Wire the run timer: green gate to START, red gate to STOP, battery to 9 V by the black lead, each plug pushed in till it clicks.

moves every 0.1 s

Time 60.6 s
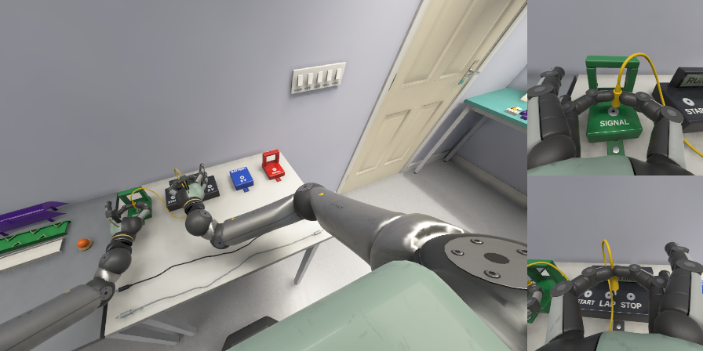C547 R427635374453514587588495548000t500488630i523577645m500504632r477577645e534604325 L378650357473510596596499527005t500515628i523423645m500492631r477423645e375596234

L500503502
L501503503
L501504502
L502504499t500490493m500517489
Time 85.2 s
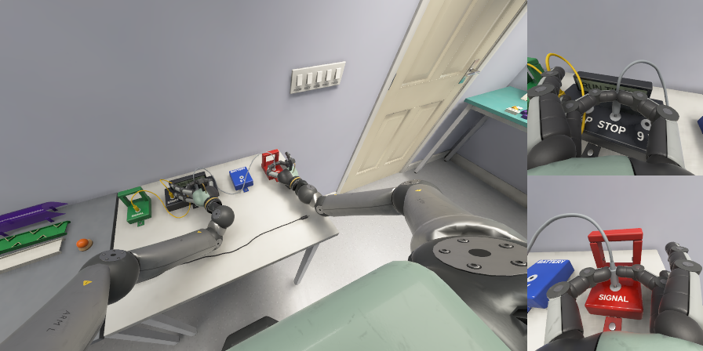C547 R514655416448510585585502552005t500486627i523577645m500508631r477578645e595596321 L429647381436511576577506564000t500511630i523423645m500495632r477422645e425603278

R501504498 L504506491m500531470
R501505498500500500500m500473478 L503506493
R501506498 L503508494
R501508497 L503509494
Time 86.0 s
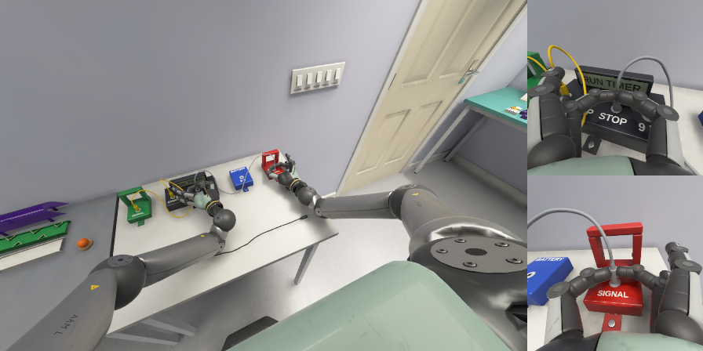C547 R514657416448509585585502552004t500486627i523577645m500508631r477578645e593599321 L430649380436510576577506564000t500511630i523423645m500495632r477422645e428606278

R501512497 L504513494
hold
Rt500517488m500472475
hold
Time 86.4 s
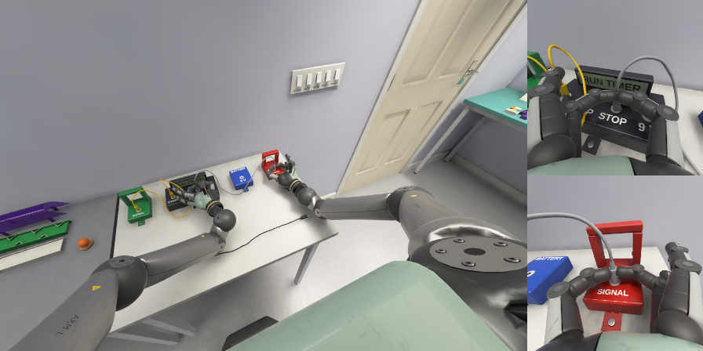C547 R514657416448508585585502552004t500486627i523577645m500508631r477578645e593600321 L430649380436510576577505564000t500511630i523423645m500495632r477422645e428607278

hold
hold
hold
hold
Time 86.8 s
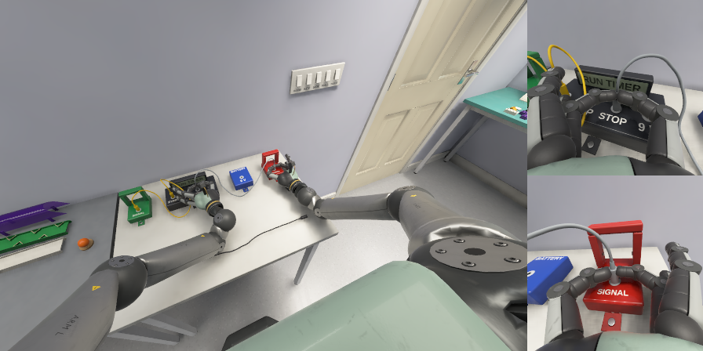C547 R514657417448508585585502552004t500486627i523577645m500508630r477578645e593600321 L430649381436510576577505564000t500511630i523423645m500495632r477422645e428607279

R500505498500500500500t500516489m500474478 L502505497499500500500t500478482m500532469
R499499499t500508496m500486492 L500499499500500500500t500482485i500496498m500527475r500496498
R499498500500500500500t500499500m500499500 L500497499t500493494i500485492m500511489r500487493
R499498499m500500501 L501497498500500500500t500505499i500483491m500493497r500480488
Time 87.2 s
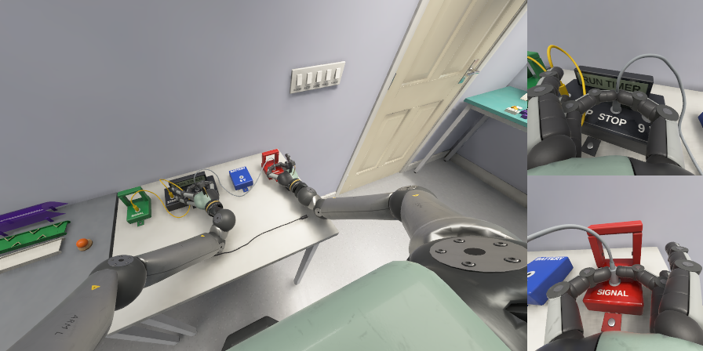C547 R514657415448508585585502552005t500485628i523577645m500508631r477578645e594599319 L429649379436510576576505564000t500511630i523419643m500495632r477419643e428606277

Rt500499500m500501500 Lt500508500i500482488m500488498r500483489
R500498498 L501497497t500509500i500487490m500487499r500487491
R502497494t500498500m500501499 L503497493t500506500i500491492m500491501r500492493
R505496489t500495500i500505498m500506499r500505498 L507495489t500502499m500497501
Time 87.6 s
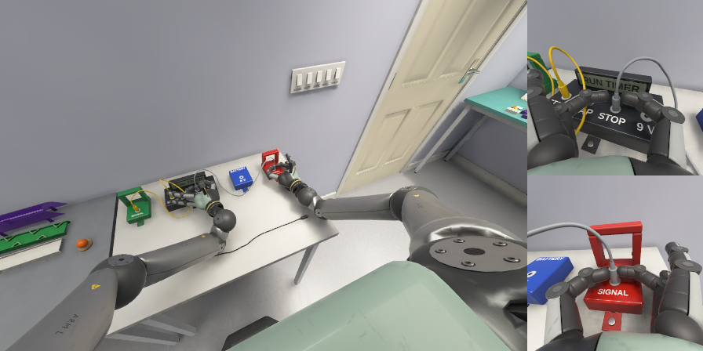C547 R514656414448508585585502552008t500484628i523577645m500510631r477578645e595599319 L430648378436510576577505564018t500518630i523400631m500483630r477399631e428606277

R508493483500499499500t500491500i500514492m500511499r500514492 L511492484500502500500i500497498e498493505
R511490481499497498500t500494501i500519489m500510500r500517491 L514490482499504500500m500501500e493484510
R511489481498496497500t500497501i500517489m500506500r500516490 L515490482498505499500r500498498e492466521
R509488483497493495500t500500501i500513491r500512491 L511488480496507499500e484452526
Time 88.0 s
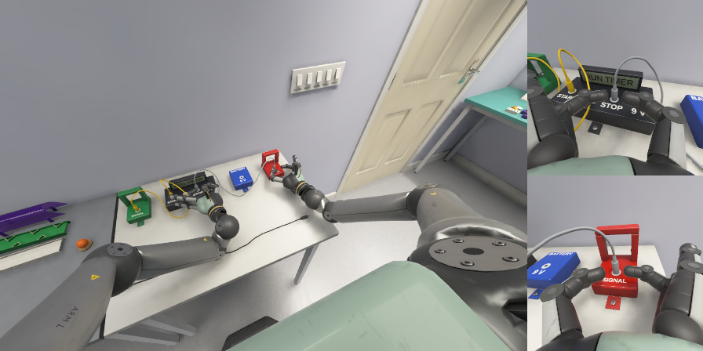C547 R519653407445511583584501555025t500477628i523595636m500520631r477595636e603593317 L437646372440512579580506559018t500518629i523397629m500483631r477402633e425597283

R507485485496489492500r500506495 L505485478492510499500r500498498e472453517
R506482486494486491500 L503484476490513498500r500495496e460462504
R506480486493485490500i500503497r500503498 L503485475489514497500
R506480486493485490500r500504496 L501487474489515497500
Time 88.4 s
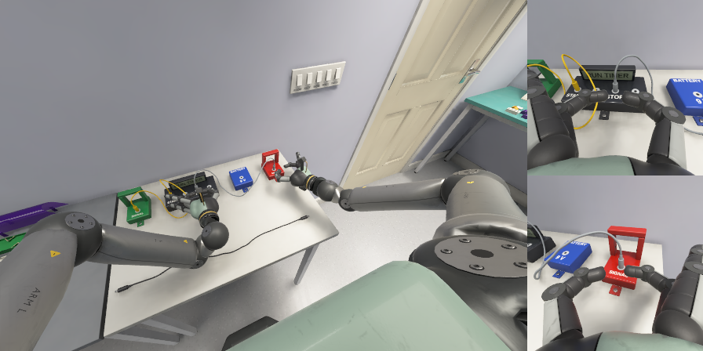C547 R521647401434526570572496569025t500478629i523601631m500520630r477599633e614578315 L439640362456525586590511543018t500518629i523397629m500483631r477401632e411580286

R506482486494486490500r500504496 L498490473490515497500
R507483486494486490500 L494492473490515497500r500498498
R507484485493486490500m500501500r500502498 L491495474491515497500t500501500m500499500
R507486484493486490500t500499500 L488497475491516497500t500504500m500496500e444517421
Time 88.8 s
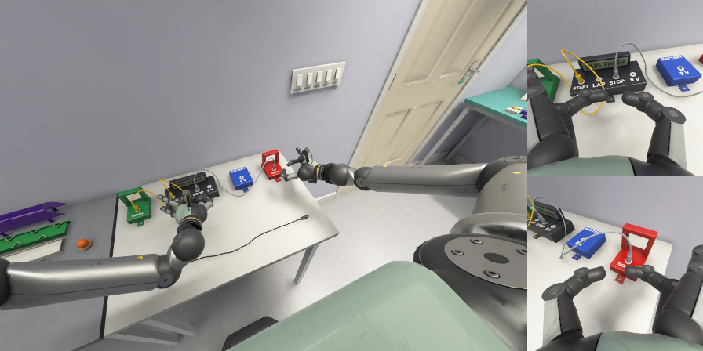C547 R524640395426542553556494583025t500478629i523602629m500520630r477602629e621566311 L438636352476539589597512521018t500518629i523397629m500483631r477399631e384584264

R508489483494486490500 L486499476491516497500r500498498e454511421
R508492482494486490500 L483500477491515497500r500497497e465499433
R508493482493487490500 L482501477490515496500
R508495482493486490500 L481502476489515496500
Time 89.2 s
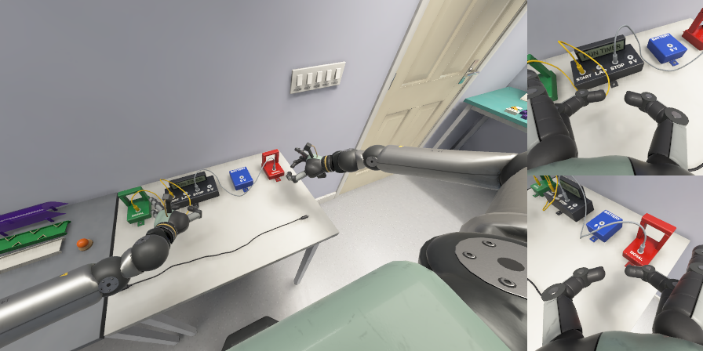C547 R528637387425557533538496593026t500477629i523602629m500521631r477602629e624560309 L433635343497550586600510498025t500522629i523397629m500479631r477399631e368584236

R509498482494486490500 L480503476489515497500
R509499482496488489500 L480502477489516497500
R507500481499490486500 L480502477489516496500e490483471
R506500482502491484500 L481501477489514499500e494489477
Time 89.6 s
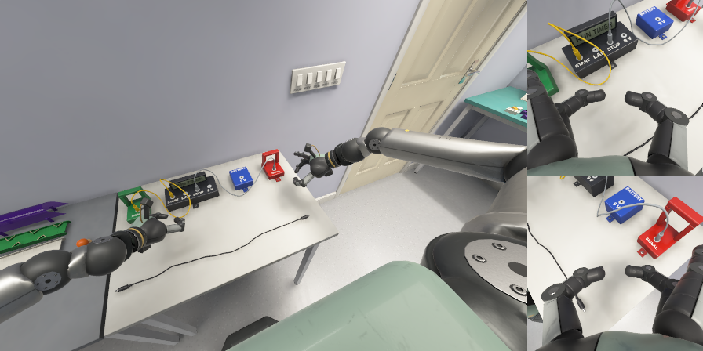C547 R532637379431571516520497598026t500477629i523602629m500521631r477602629e624558309 L426636333518562576596504474025t500522629i523397629m500479631r477400631e362574222

R507501482503491484500 L482501477489513503500
R507501482503491484500 L484500479490513507500
R507502482503491484500 L485500480491512510500
R507502482503491484500 L486500481491512511500
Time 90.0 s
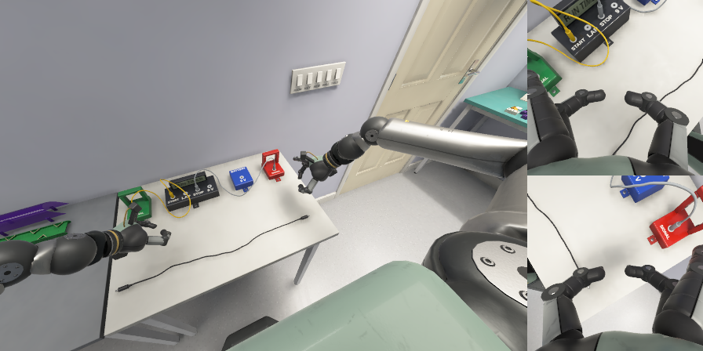C547 R535638371448585512505489599026t500477629i523602629m500521631r477602629e623557311 L419637324525574562589508455025t500522629i523397629m500479631r477400631e360568218

R507502481502492484500 L486500481491512511500
R506502482503492484500 L486500481491511511500
R506502482503491484500 L486500480492511511500
R506503482503491484500 L487500480492512511500
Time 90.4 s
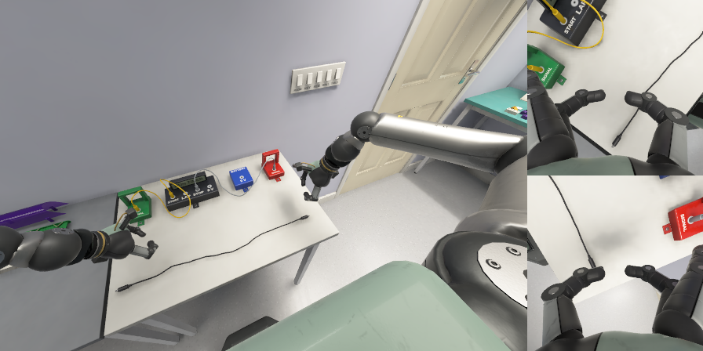C547 R539639364468594510489486598026t500477629i523602629m500521631r477602629e621556314 L413638315521585548578515439025t500522629i523397629m500479631r477400631e360564218

R506506482503492484500e487497516 L487500480491512511500
R506509483503492484500e483500518 L487500481491511511500
R506510485503491484500e481503520 L487500481491511511500e500488511
R504514487502491484500e477504522 L487500481491512511500e500488512
